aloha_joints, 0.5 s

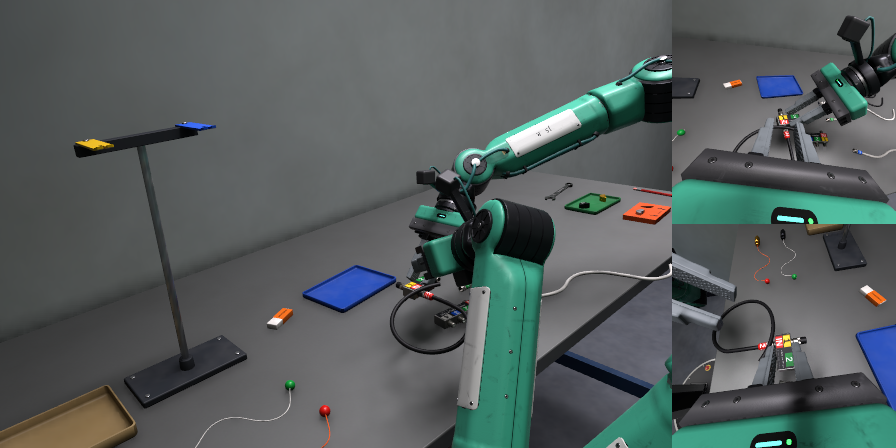R joints 100 14 -112 83 -40 37 -55, 610 133 957, -9 71 -70, 99 12 0, 24. L joints 25 24 -20 140 -163 93 28, 546 176 1018, 84 -20 -50, -22 -98 3, 30. Torso joints 597. Camera 17 700 1351, 78 -53 -33, -58 -81 -9
[0.428, 0.422, -0.348, 2.452, -2.847, 1.618, 0.481, 0.27, 1.743, 0.238, -1.958, 1.445, -0.692, 0.653, -0.965, 0.22, 0.597]

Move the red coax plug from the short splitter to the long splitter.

[0.604, 0.554, -0.666, 2.339, -2.858, 1.584, 0.758, 0.27, 1.891, 0.253, -2.132, 1.561, -0.721, 0.388, -0.664, 0.00, 0.597]
